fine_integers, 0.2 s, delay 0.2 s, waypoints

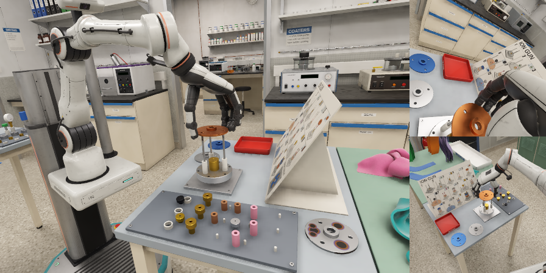R 617 178 168, 1 0 -100, 28 96 0, 93, tips 20 10 177, 30 124 178, 6 124 178, -18 118 172, -39 120 155. Base. Camera 1050 -327 373, -64 70 -33, 75 65 -7
61664,17846,16752,4385,30994,-22,9263,2041,976,17668,2993,12365,17805,567,12373,17797,-1784,11756,17220,-3919,11965,15490,0,0,0

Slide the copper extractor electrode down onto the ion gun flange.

61665,17865,16018,4429,30914,-65,7766,2239,2776,17568,2918,11192,17801,561,11707,17751,-1785,11734,17218,-3917,11970,15487,5,-11,2
